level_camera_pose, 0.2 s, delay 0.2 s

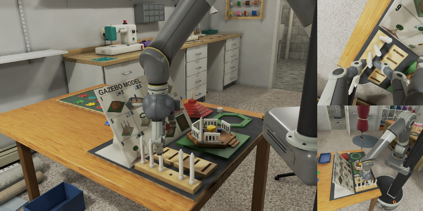R -10 405 779, 0 100 0, 15 0 99, 19, tips 0 -22 176, 30 125 157, 0 20 178, -30 125 157. Base. Camera 527, -1 33 94, 100 4 0
R498601445500600500515500599019t500500500i500500500m500500500r500500500 B500500500

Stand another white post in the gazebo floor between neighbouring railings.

R498601445500600500515500599000t500506500m500494500r500501499
